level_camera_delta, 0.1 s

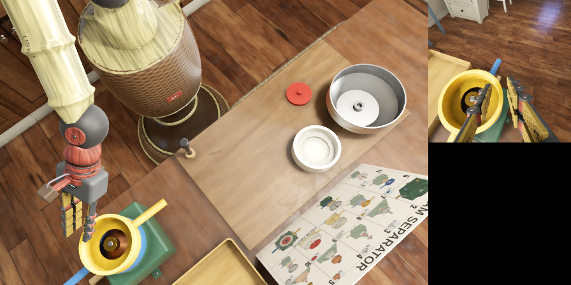R -378 686 53, -33 73 -59, -88 -1 48, 30. Camera 939, -10 94 34, 99 11 0

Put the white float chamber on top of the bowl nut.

R503499502500499500500
